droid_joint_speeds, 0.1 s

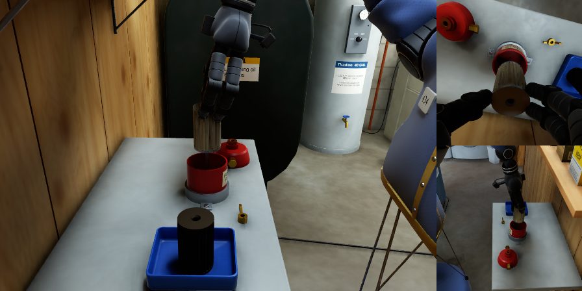R joints 138 24 -108 130 -63 19 92, 579 6 196, 25 7 -96, -25 97 0, 44, tips 0 -34 176, 15 32 177, -15 34 178. Torso joints 460. Camera 511 631 389, 7 -91 -41, -100 -9 2

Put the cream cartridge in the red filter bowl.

[-0.26, -0.08, -0.16, 0.13, 0.10, -0.41, 0.11, 0.81, 0.000, 0.000, 0.000, 0.000, 0.000, 0.000, 0.000, 0.000, 0.000, 0.005]
